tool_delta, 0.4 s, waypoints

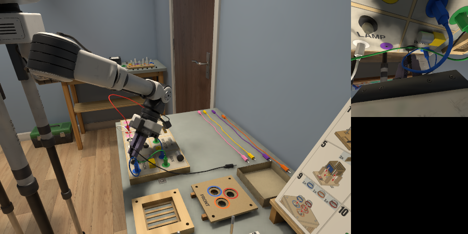R -154 422 626, -43 78 -45, 73 0 -69, 12. Base. Camera 1285, -1 43 90, 100 3 0

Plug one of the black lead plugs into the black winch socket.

R507504498500500500488
